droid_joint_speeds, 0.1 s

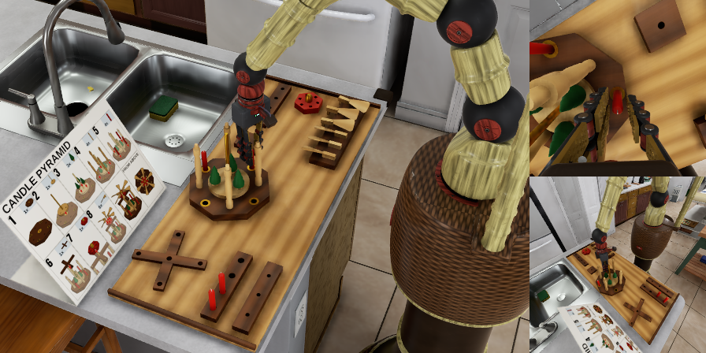R joints 6 26 38 85 0 32 24, 604 -58 86, 0 0 -100, -49 -87 0, 25. Torso joints 424. Base. Camera 94 1247 1385, 24 -67 -70, -94 -34 0

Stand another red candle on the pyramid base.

[0.00, -0.06, -0.02, 0.03, 0.00, 0.04, 0.00, 0.81, 0.000, 0.000, 0.000, 0.00]
